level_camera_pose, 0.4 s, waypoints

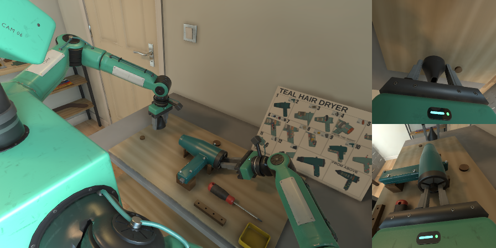R 163 587 569, -68 48 55, 63 0 78, 22. L -116 590 823, -10 99 7, -63 -1 -78, 60. Base. Camera 651, 1 58 81, 100 -2 0
R541647392432548555563500578022 L471648456490599507437499422060 B500500500

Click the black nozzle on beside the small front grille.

R541647392432548555563500578012 L478645447529593476437499422049
